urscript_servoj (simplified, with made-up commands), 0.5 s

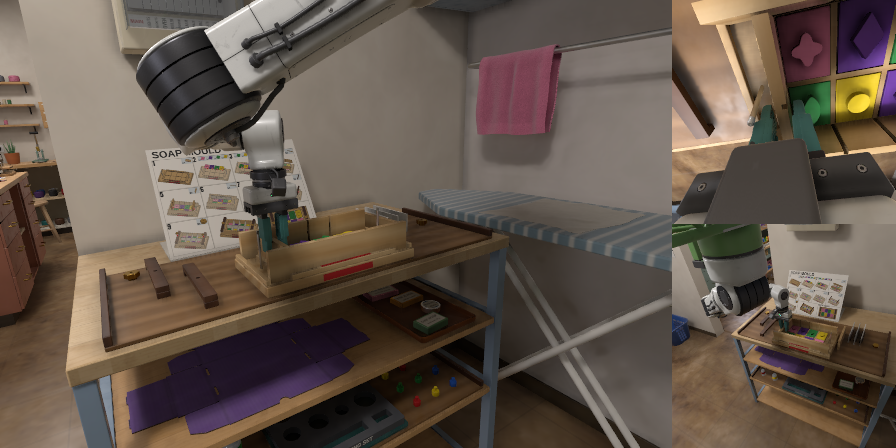R joints -74 63 100 96 -62 -84 -26, 735 137 921, 0 0 -100, 1 -100 0, 22. Torso joints 568. Base. Camera 25 407 1162, 83 -49 -26, -52 -86 -5
servoj([-1.2981, 1.1056, 1.7435, 1.6778, -1.0882, -1.4611, -0.4553])
rq_move(194)
set_torso([0.568])
set_base([0.000, 0.000, 0.0000])

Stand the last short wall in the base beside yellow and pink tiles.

servoj([-1.2915, 1.1508, 1.7158, 1.7243, -1.1327, -1.4974, -0.4869])
rq_move(192)
set_torso([0.569])
set_base([0.000, 0.000, -0.0005])
